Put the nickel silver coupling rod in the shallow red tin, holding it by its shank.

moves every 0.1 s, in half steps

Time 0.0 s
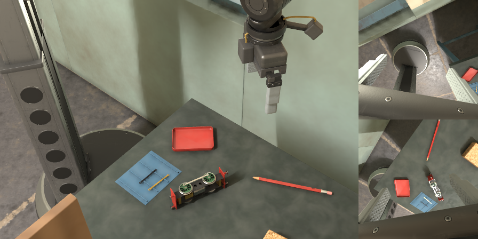C547 R530665424500600500519500402110e484565396 L517637550500600501520501402110e476533591

R500500500500500500460
R490504495500498500460
R474510489500496500460
R455522476500494500500
R438534467500490500466
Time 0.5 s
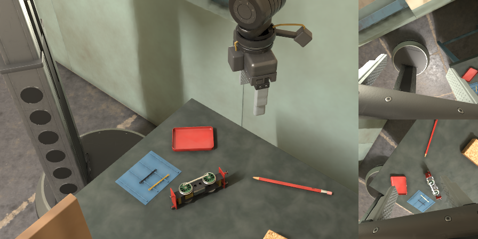C547 R525667422500600500522500402080e480567393 L517638550500600501520501402110e476533591

R430548460500488500500
R426560459500488500500
R430570463500488500500
R435576469500486500500
R442582474499486501500
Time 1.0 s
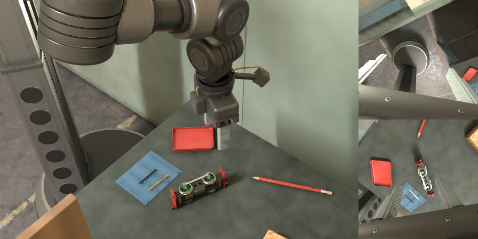C547 R506685412500600501534501406060e463587380 L517637550500600501520501402110e476533591

R449588476499486501500
R457588476499488501500 L500500503
R468578483499490499500
R479562489499492499500
R488544495500494500500
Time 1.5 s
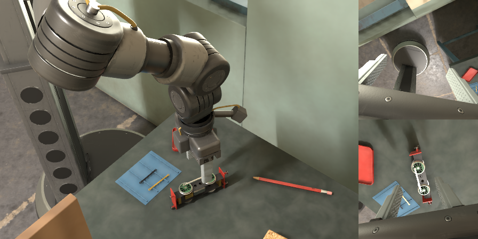C547 R498705407500600500543500410060e460596378 L517638550500600501520501402110e476533591

R493526498500496500500
R497510500
hold
hold
hold
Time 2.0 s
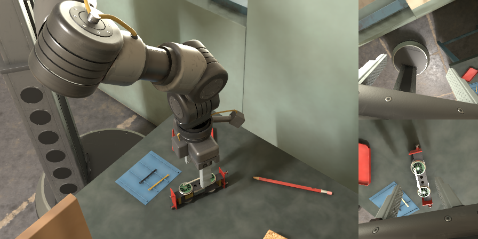C547 R497707407500600500544500410060e460599378 L517637550500600501520501402110e476533591

R497508500500500500460
R493516501500500500460
R493522501500500500460
R494522500500500500468
R497518500
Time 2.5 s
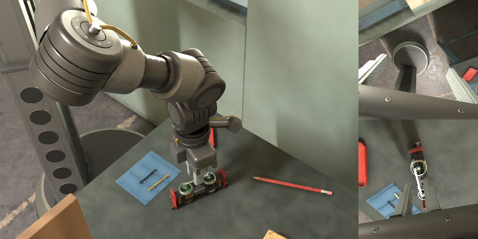C547 R496712407500600500544500410015e459602377 L517637550500600501520501402110e476533591

R500514500
R500510500
R500506500
hold
hold
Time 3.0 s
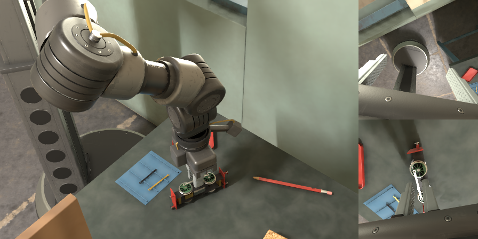C547 R496714407500600500544500410015e459605377 L517637550500600501520501402110e476533591

R500500500500500500484
hold
hold
hold
hold
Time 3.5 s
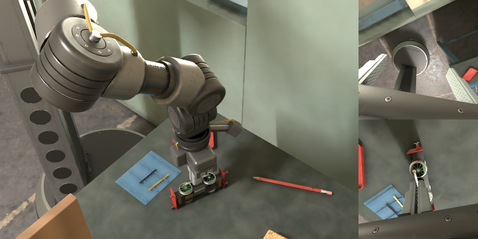C547 R496714407500600500544500410002e459605377 L517637550500600501520501402110e476533591

hold
R500494503
R500490503
R500484500
R500480503
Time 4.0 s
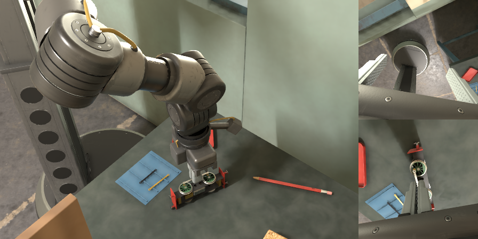C547 R496711407500600500544500410002e459603377 L517638550500600501520501402110e476533591

R499474514
R498472531
R497476554
R496484573
R495496588
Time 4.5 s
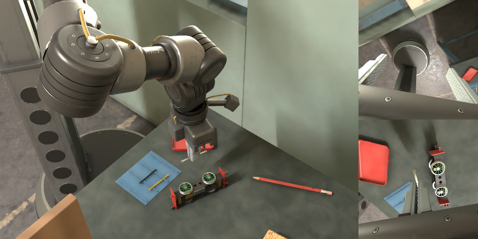C547 R495706417500600500544500410002e459608378 L516637550500600501520501402110e476533591

R496508595e527628530
R499520589e553590539
R501526585e570552540
R498532574e564540539
R498538561e550538536
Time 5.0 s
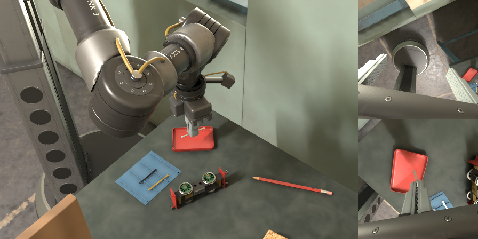C547 R495712440500600500544500410002e471629386 L517638550500600501520501402110e476534591

R496540544e532532527
R497536527e519522518
R499522511e507510507
R500510503
hold
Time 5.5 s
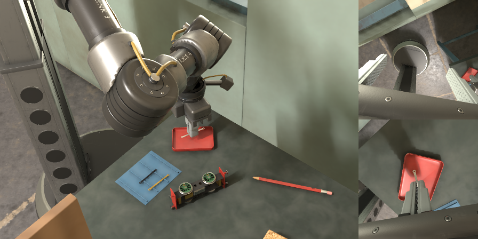C547 R494718445500600500544500410002e476635391 L517637550500600501520501402110e476533591

hold
hold
R500508500
R500516500e501502501
R500520500e504500502
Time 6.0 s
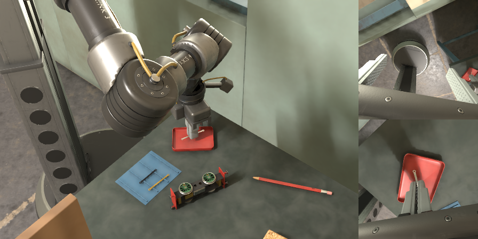C547 R494721445500600500544500410002e476635391 L516638550500600501520501402110e476533591

R500518500e504498502
R500512500e503496500
R499506501e503496500
hold
R500502500
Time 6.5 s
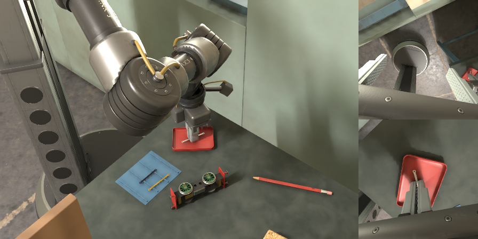C547 R494723445500600500544500410002e476634391 L517637550500600501520501402110e476533591

hold
R500500500
hold
hold
R499500501500500500513
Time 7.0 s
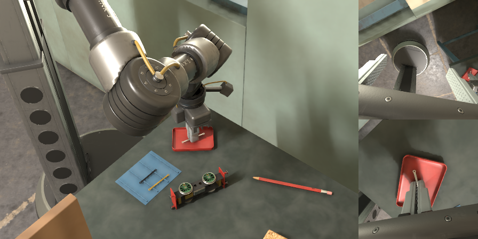C547 R494723445500600500544500410002e476634391 L517638550500600501520501402110e476533591

hold
hold
hold
R500498500
R500488500
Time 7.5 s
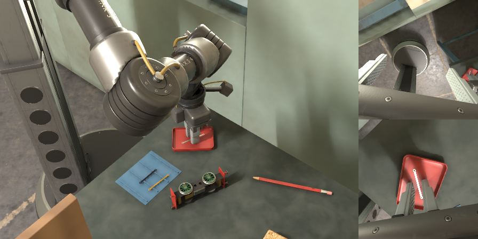C547 R494723445500600500544500410015e476634391 L517638550500600501520501402110e476533591

R500474500e510478496
R500454500e517462495
R501436501500500500540e522450494
R500422500500500500540e522442494
R500418500500500500540e519442494
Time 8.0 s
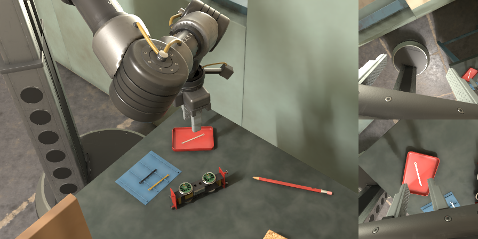C547 R494710445500600500544500410035e480624390 L517638550500600501520501402110e476533591

R500432500499500501535e517452495
R500450500e513464497
R500476500
R500492500
hold
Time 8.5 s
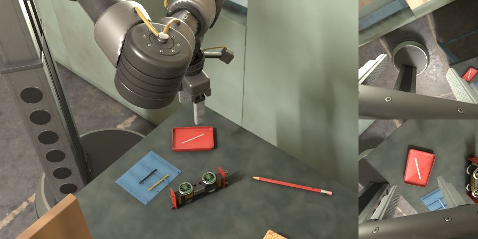C547 R494699445500600500544500410070e483617389 L517638550500600501520501402110e476533591

hold
hold
hold
hold
hold
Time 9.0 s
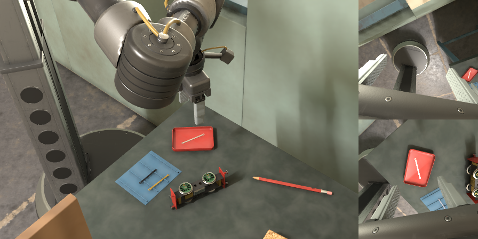C547 R494699445500600500544500410070e483617389 L517637550500600501520501402110e476533591

hold
hold
hold
hold
hold
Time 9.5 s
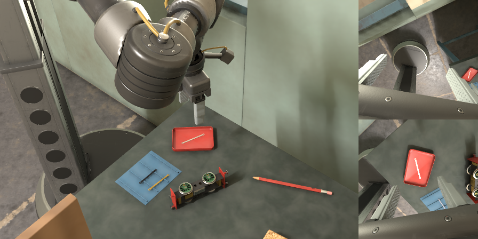C547 R494699445500600500544500410070e483617389 L517637550500600501520501402110e476533591

hold
hold
hold
hold
hold
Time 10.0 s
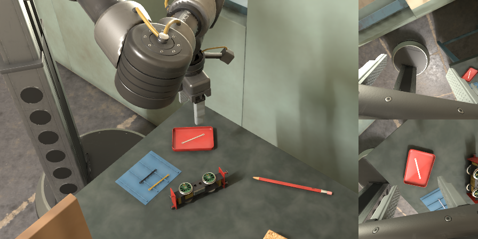C547 R494699445500600500544500410070e483617389 L517637550500600501520501402110e476533591

done
